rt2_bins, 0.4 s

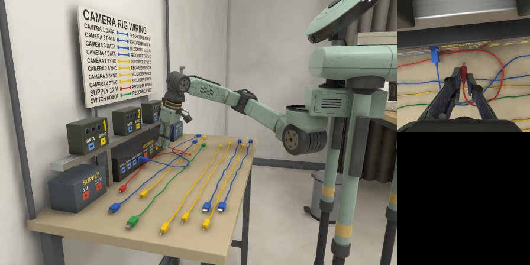R 740 7 86, 27 -4 -96, -11 -99 1, 13. Base. Camera 336 999 381, 25 -94 -23, -97 -26 0

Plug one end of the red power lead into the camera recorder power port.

0 138 140 104 129 128 147 254 128 128 128
